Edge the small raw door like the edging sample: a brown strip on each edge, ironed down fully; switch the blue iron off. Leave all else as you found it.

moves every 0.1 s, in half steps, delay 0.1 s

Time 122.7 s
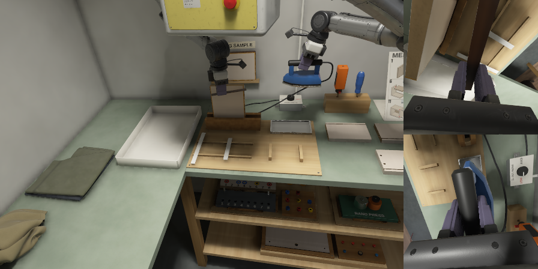C535 R586618521466594508522500598025e641571446 L501633523500600500498500400017e455562587

L475468554500540500500e436454518
L488484531500524500500e470472511
L497494513
hold
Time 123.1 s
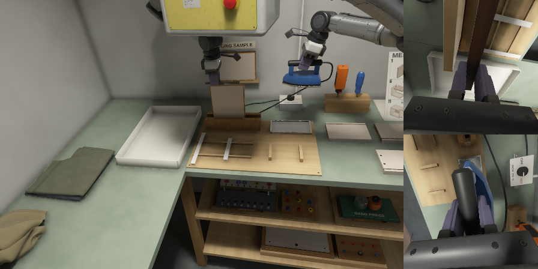C535 R586618521466594508522500598025e641571446 L498628531500600499478499403017e446556590

hold
hold
L506504509
L512510520
L520518535502500500500
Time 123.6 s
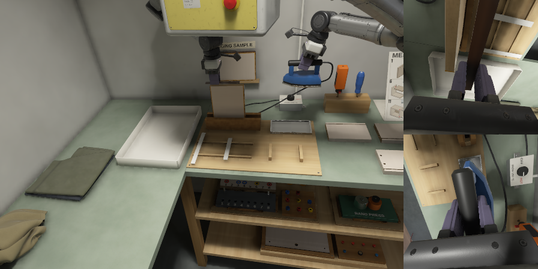C535 R586618521466594508522500598025e641571446 L499629533500600499478500402017e447555590

L521524541
L517524533
L511522522
L506518511
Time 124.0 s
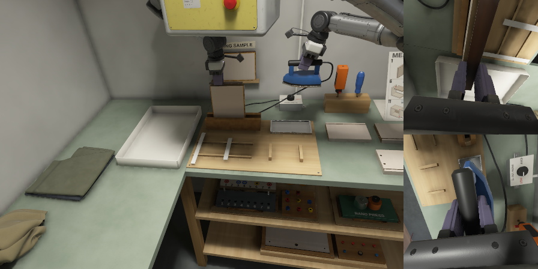C535 R586618521466594508522500598025e641571446 L502634540500600500478500403017e447554590

L503514503
hold
hold
hold
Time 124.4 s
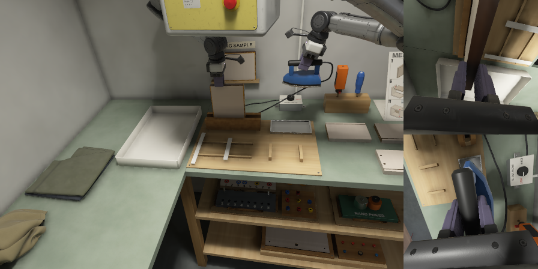C535 R586618521466594508522500598025e641571446 L502636540500600500478500403017e447555590

hold
hold
L500500500500500500517
hold
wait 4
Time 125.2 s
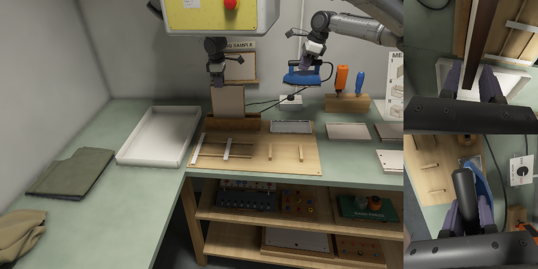C535 R586618521466594508522500598025e641571446 L502636540500600500478500403034e447555590

R494494501 L500494500
R480494504 L500486500
R459490511 L490480492496504493500
R434488516 L477476476492510481500
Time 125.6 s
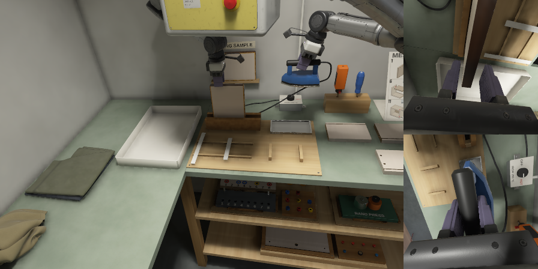C535 R582617522467594508522500597025e640573449 L502633539502600499477500403034e446554590

R416484520 L457480460487518468500e390500472
R408484520 L441488443483524457500e341508444
R408484520 L431494435479526449500e324498423
R410484519 L430494433479526447500e334484411
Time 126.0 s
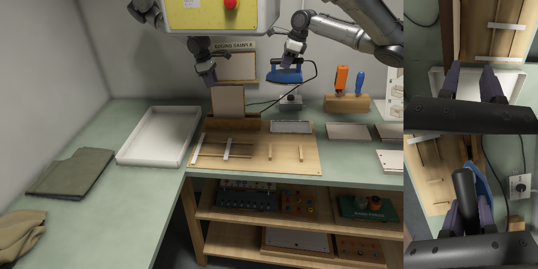C535 R564615526467594507522500598025e631583460 L491630529528595485462497408034e418554580

R424484518 L441494443482524455500
R448488513 L456496458489518466500
R473492508 L477498476493510479500
R491496504
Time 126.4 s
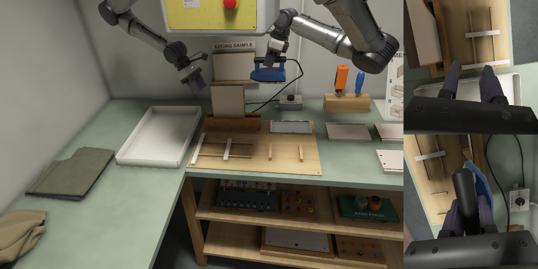C535 R552613529467594508522500598025e623589468 L481629520548583472450500413034e399549569

R498496500 L500500498
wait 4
R500496500
hold
hold
R482496504
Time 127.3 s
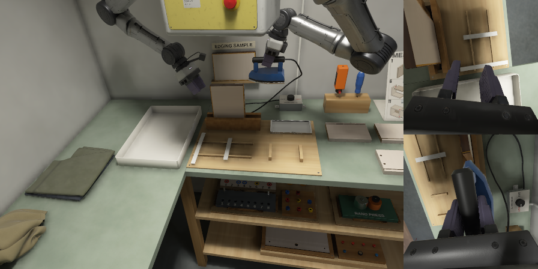C535 R551613529466594508522500598025e623589469 L481629519549583472450500414034e399549569

R461498508498500500500
R426498518496500501500
R401498523496500501500
R383496527496500501500e400538568
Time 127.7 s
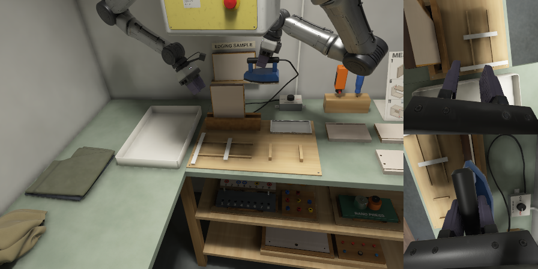C535 R541614531467594506522502597025e612594478 L481629519549583472450500414034e399549569

R381496525494500501500
R389500524
R405504522497500503500
R434512516
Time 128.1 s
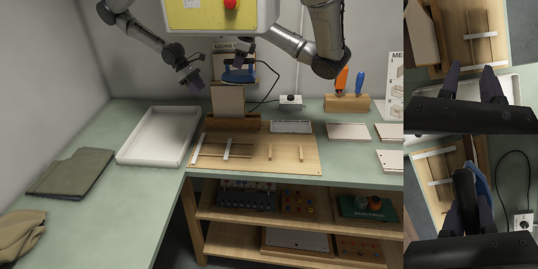C535 R517614536466594503522505597025e592599490 L481629519548583472450500414034e399549569

R463518508
R486518503
R498512500
R502506502
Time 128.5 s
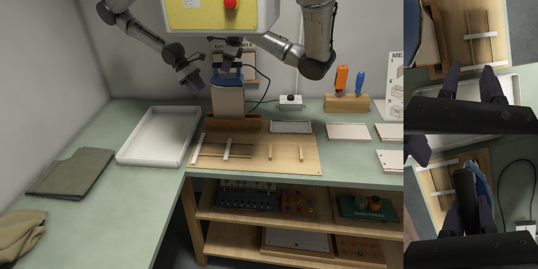C535 R510618538465594502522506597025e588600491 L481629519549583472450500414034e399549569

hold
hold
hold
hold
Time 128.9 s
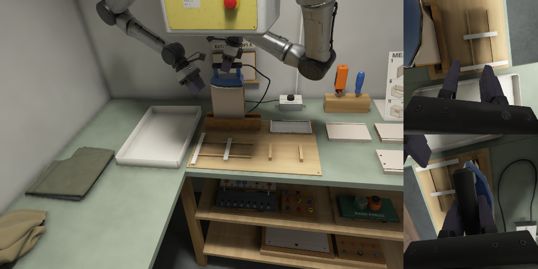C535 R510618538465594502522507597025e588600491 L481629519549583472450500414034e399549569

hold
hold
hold
hold
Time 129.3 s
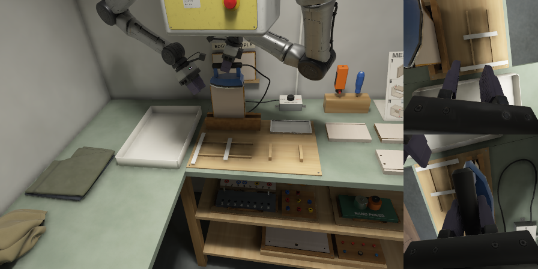C535 R510618538465594502522507597025e588600491 L481629519549583472450500414034e399549569

hold
hold
R502504500
R502498500
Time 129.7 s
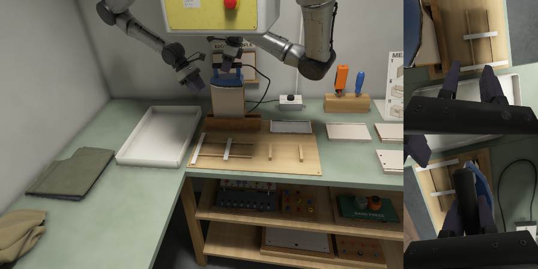C535 R510618538465594502522507597025e588600491 L481629519549583472450500414034e399549569

R504488499
R508470498
R510454498500500500500
R508456498
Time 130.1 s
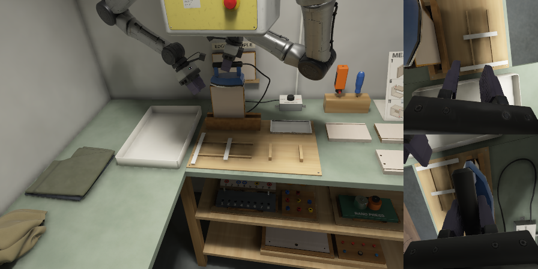C535 R511614538465594502523506597025e589599492 L481629519549583472450500414034e399549569

R506466501
R504480501
hold
hold
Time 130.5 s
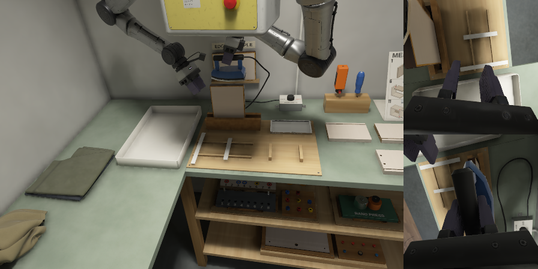C535 R512609538465594502523507597025e589599493 L481629519549583472450500414034e399549569

hold
R520496496
R545496490502500500500
R582498482504500499500
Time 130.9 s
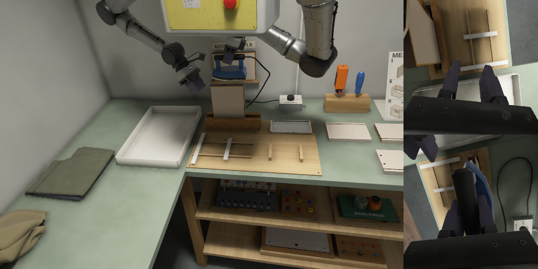C535 R516609537465594502523506597025e593598492 L481629519549583472450500414034e399549569

R608498477506500499500
R625498473506500499500e603478427
R629500472505500497500e601470419
R619518473503500497500
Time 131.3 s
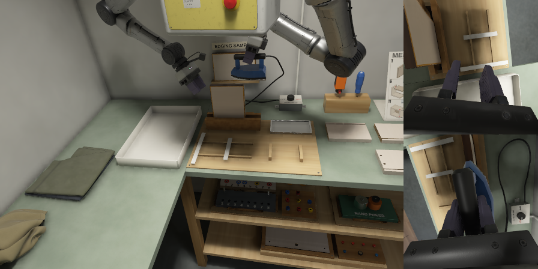C535 R540609531466594506523502597025e613594477 L481629519549583472450500414034e399549569

R605540475
R586572480
R570596483498500498500
R562612483496500499500
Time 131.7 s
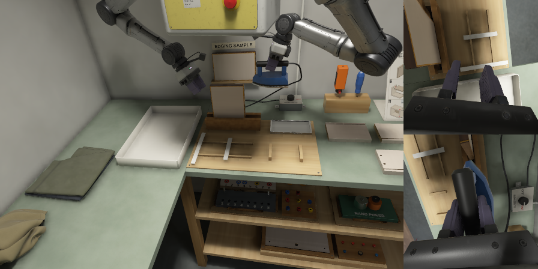C535 R558623527466594506522502597025e625588461 L481629519549583472450500414034e399549569

R560612483496500501500
R562614483496500501500
R560614483496500501500
R554608486496502499500
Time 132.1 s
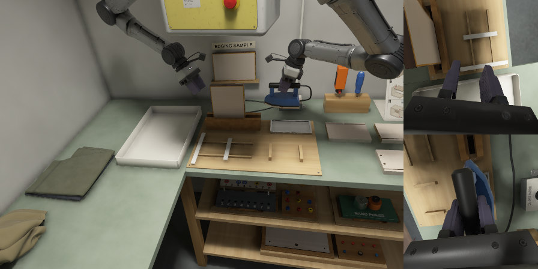C535 R571648523465594503522505597025e627587453 L481629519549583472450500414034e399549569

R547598488496502499500
R531582493
R520568496
R510550498
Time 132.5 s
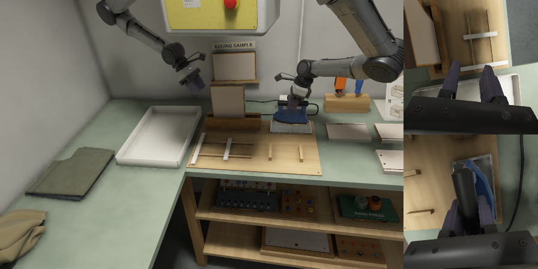C535 R578667521465594502523507597025e624590453 L481629519549583472450500414034e399549569

R506534499
R502518500
R502508500
R500502500
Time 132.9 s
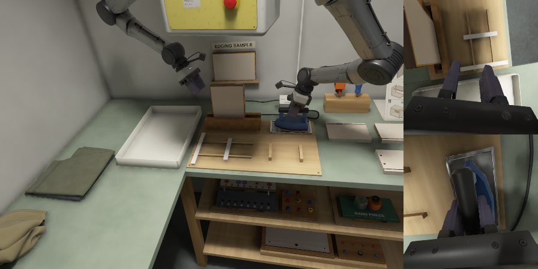C535 R578672521466594501523507597025e622591454 L481629520549583472450500414034e399549569

L500500500
hold
hold
R500504500500500502525
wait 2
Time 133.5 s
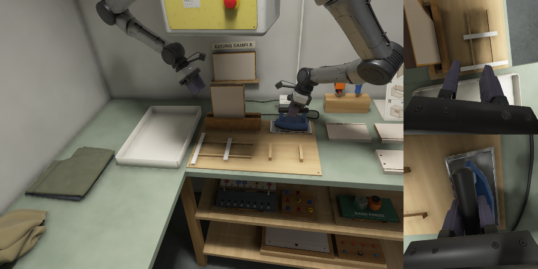C535 R578672522465594501523508597025e622591454 L481629520549583472450500414034e399549569

R502504498502500500500
hold
hold
hold
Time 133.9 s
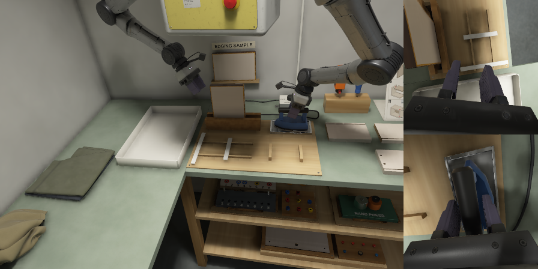C535 R578673521465594501523507597047e622591453 L481629519549583472450500414034e399549569

hold
R502492502
R506480501
R515462503500504498500
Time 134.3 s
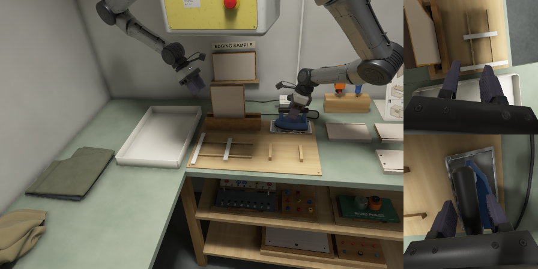C535 R579672521465594502523507597050e623591453 L481629519549583472450500414034e399549569

R521444504498512498500
R523440511491530496500
R519450523486556493500
R511464534481578490500
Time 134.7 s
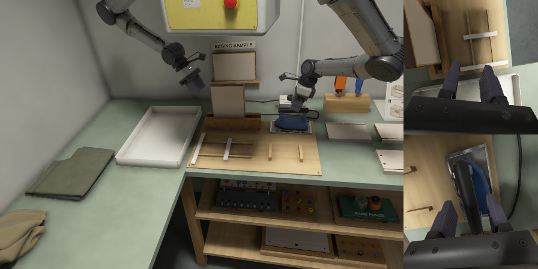C535 R583661523468595503537510592050e626588451 L481629519549583472450500414034e399549569

R508472539477590489500e469526507
R510478547477596487500
R511490551479598488500
R511502559483598487500
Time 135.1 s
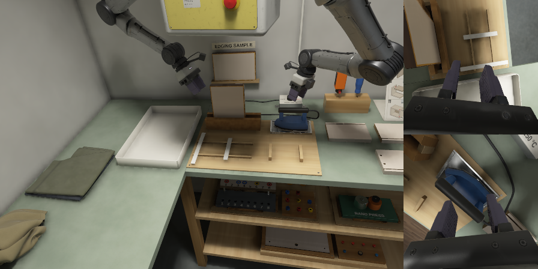C535 R585655532479598505586515549050e619594454 L481629519549583472450500414034e399549569

R512512567485598489500
R511518571487600488500
R513520571487600488500
R511522569487598488500
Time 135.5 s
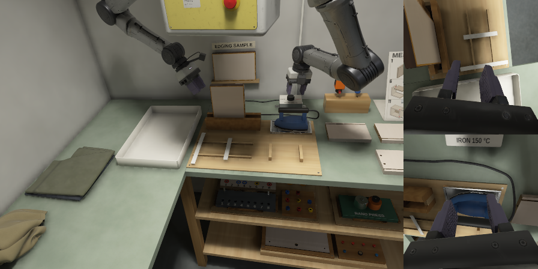C535 R588658545491599505597510479050e605601465 L481629520549583472450500414034e399549569

R511522569490598490500
R510522565492600491500
R509526560495600495500
R508528556498598498500
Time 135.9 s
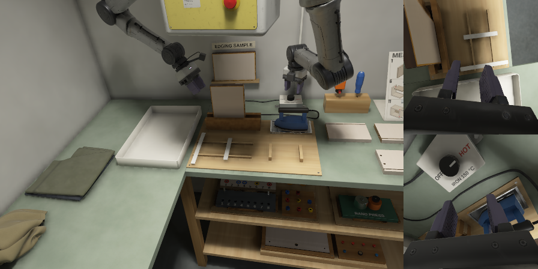C535 R590663559499600500560501420050e591603480 L481629519549583472450500414034e399549569

R507528550500594498500
R505524542500582498500
R503518532502560500500
R504510520502534500500
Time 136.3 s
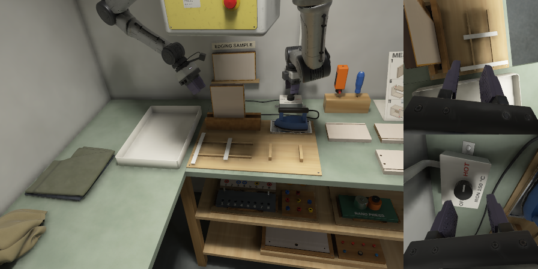C535 R591668568500600499502499400050e582601491 L481629520549583472450500414034e399549569

R503504505500514500500
hold
R500500500
hold
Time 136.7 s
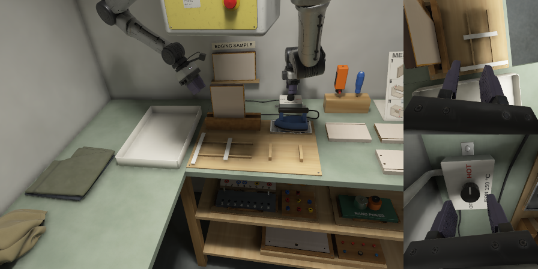C535 R591669570500600500491500400050e581601492 L481629519549583472450500414034e399549569

R500504500
R500510502
R500520502
R498530502
R498536500
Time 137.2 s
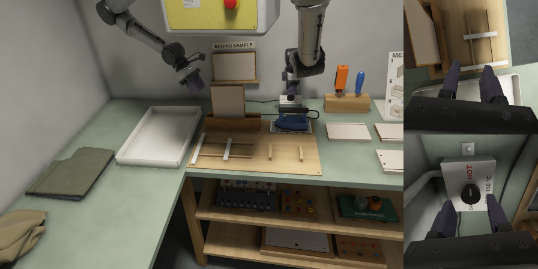C535 R591672570500600500492500400050e581600494 L481629520549583472450500414034e399549569

R498538500
R500532500
R500522500
R500512500
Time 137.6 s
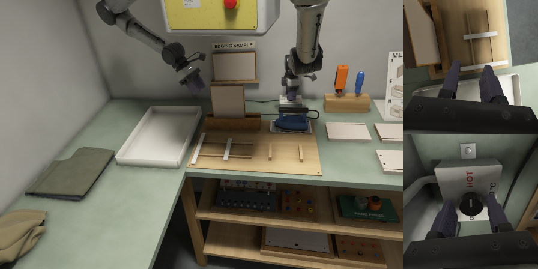C535 R591679570500600500492500400050e580599497 L481629520549583472450500414034e399549569

R500506500
hold
hold
hold
